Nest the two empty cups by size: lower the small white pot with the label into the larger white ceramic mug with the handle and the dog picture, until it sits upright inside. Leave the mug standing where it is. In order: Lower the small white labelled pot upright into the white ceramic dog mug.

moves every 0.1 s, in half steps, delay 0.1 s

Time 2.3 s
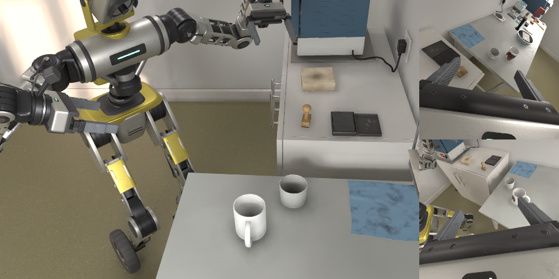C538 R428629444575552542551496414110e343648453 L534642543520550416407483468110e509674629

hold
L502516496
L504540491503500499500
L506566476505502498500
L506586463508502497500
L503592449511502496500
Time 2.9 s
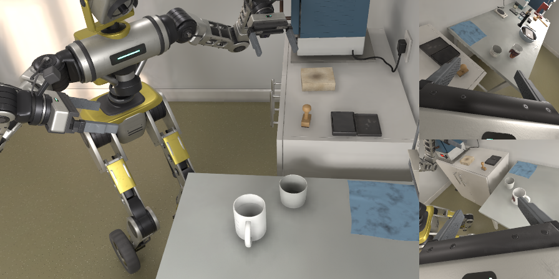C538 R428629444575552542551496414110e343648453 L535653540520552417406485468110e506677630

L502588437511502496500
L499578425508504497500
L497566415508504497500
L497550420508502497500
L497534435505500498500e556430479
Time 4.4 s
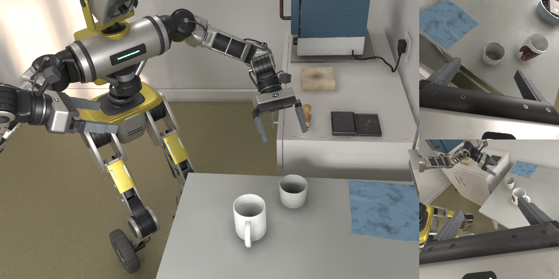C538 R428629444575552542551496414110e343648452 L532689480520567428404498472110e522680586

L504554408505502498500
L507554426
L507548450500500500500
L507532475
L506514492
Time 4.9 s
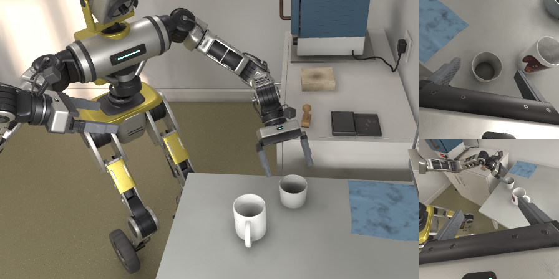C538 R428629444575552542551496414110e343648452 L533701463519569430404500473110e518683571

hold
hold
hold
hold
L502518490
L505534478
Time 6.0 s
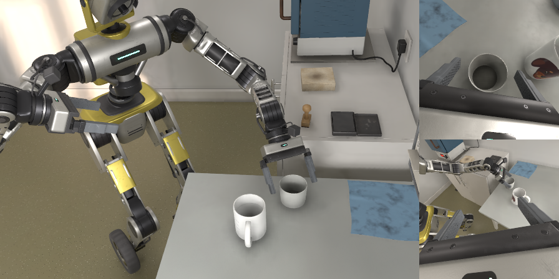C538 R428629444575552542551496414110e343648452 L535710457519568430404500473110e515685567

hold
L502500501501500498461
hold
L500500500500500500500
hold
L500498500
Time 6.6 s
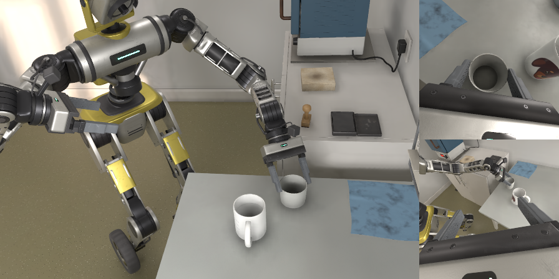C538 R428629444575551542551496414110e343648452 L535710457520568430404500473074e515685567

L500482500
L500460500500500500496
L498436499
L495420496
L493408492
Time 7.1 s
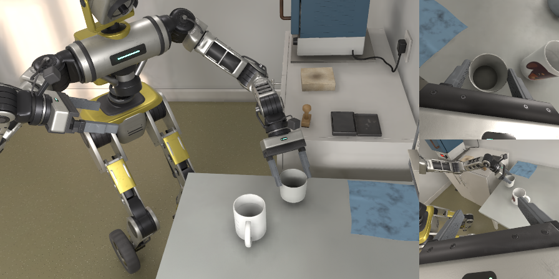C538 R428629444575552542551496414110e343648452 L535700457520568430404500473074e518681565

L487408490
L478414486
L472424479500498500500
L470450478
L474476480
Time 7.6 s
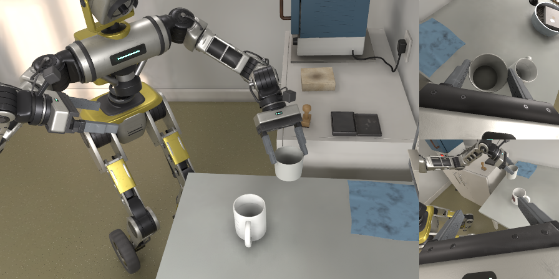C538 R428629444575552542551496414110e343648452 L529678453520568430404500472074e519673555

L486494487
L495498496
hold
hold
L487500490
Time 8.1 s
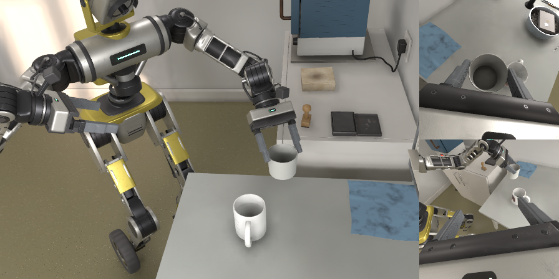C538 R428629444575552542551496414110e343648452 L527676451520568430404500472074e518672554

L472500479
L455500464
L445500456
L437500450
L435504449
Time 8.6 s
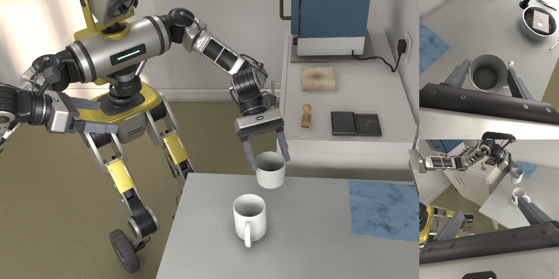C538 R428629444575552542551496414110e343648452 L517676443520568430404500472074e514672547

L438508452
L446516458
L466524474e486494483
L483532488e498500499
L497534497
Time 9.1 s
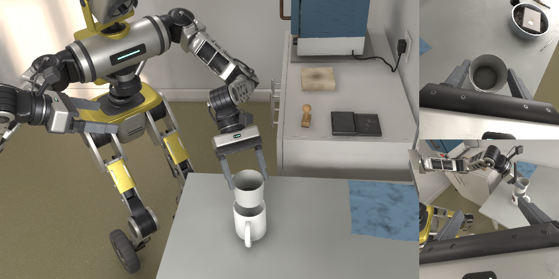C538 R428629444575552542551496414110e343648453 L504681433521568430404500472074e507670537

L500534500
L502530501
L501532503
L500532500
L500532500
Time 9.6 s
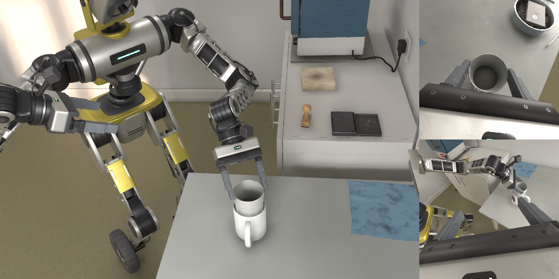C538 R428629444575552542551496414110e343648453 L504690433520568430404500472074e506674539

L500528500
L500524500
L500516500
hold
hold
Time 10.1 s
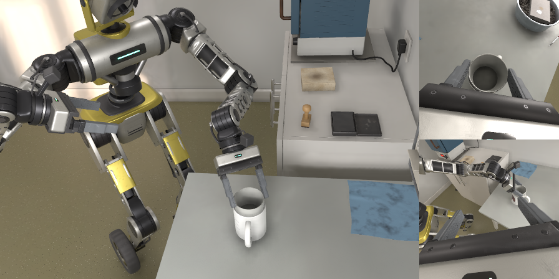C538 R428629444575551542551496414110e343648453 L504695433520568430404500472074e505676540

hold
L499502502502500501536
hold
hold
hold
L499488506
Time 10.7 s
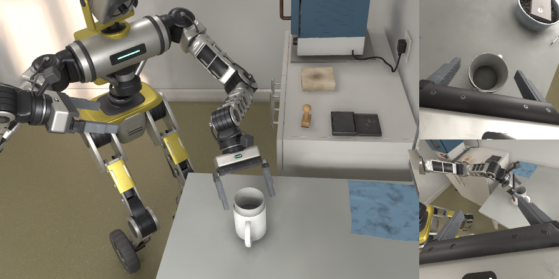C538 R428629444575552542551496414110e343648453 L503696433520569430404500472110e505676540

L495468520
L489446539
L483430558
L479424572
L478424578
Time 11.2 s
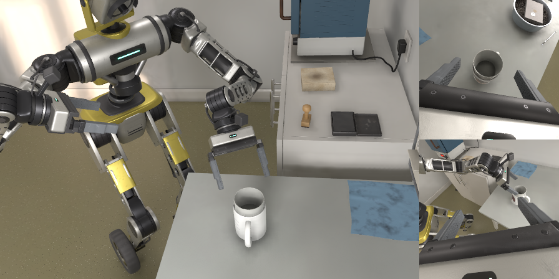C538 R428629444575551542551496414110e343648453 L500681445520568430404500472110e511674545

L481436571
L484452554
L490472533
L496488514
hold
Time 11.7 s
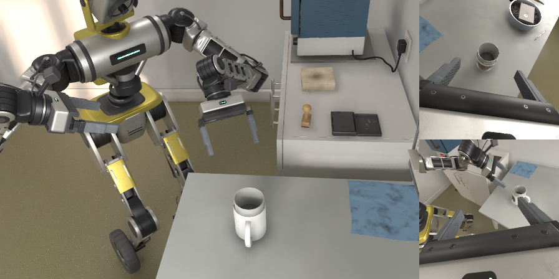C538 R428629444575551542551496414110e343648453 L497670457520569430404500472110e515672548

hold
hold
hold
hold
hold
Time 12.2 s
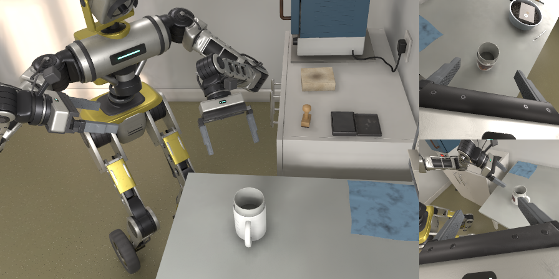C538 R428629444575552542551496414110e343648453 L497670457520569430404500472110e515672548

hold
hold
hold
hold
hold
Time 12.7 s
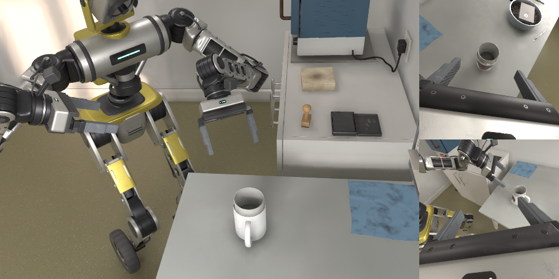C538 R428629444575552542551496414110e343648453 L497670457520569430404500472110e515672548

done
